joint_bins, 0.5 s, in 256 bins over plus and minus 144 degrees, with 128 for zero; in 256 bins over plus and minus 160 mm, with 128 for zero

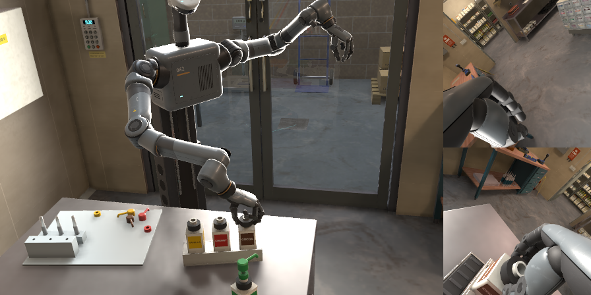R joints 49 38 -43 64 84 -60 -44, 684 -185 1025, -2 0 -100, 48 88 -1, 38, tips 16 19 123, 26 73 124, 6 73 124, -13 41 66. L joints -25 81 54 118 74 -91 37, 427 539 1379, 0 0 -100, -90 -44 0, 5, tips 17 -36 124, 24 -57 125, 6 -57 125, -13 -40 67. Torso joints 856. Base. Camera 1709 -929 1906, -75 49 -43, 57 82 -7

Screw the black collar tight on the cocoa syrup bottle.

118 126 128 143 83 128 194 58 129 135 126 128 123 127 128 123 126 128 128 125 128 128 128 128 128 128 128 13 128 128 128 128 128 128 128 128 128 128 128 128 127 128 128 128
